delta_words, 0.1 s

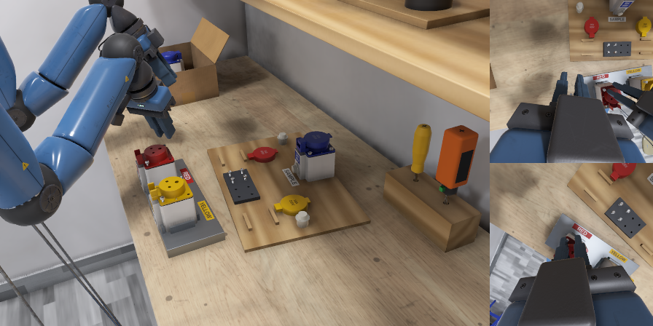R -216 466 891, 15 93 33, 91 0 -41, 15. L -213 393 1025, 48 88 5, 5 3 -100, 17. Base. Camera 614, -4 54 84, 100 7 0

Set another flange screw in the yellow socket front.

R right 22 up 16 near 41 tipaway 1 cw 4 tipright 1 L right 31 down 38 near 32 tipaway 1 cw 13 tipleft 3 B500500500
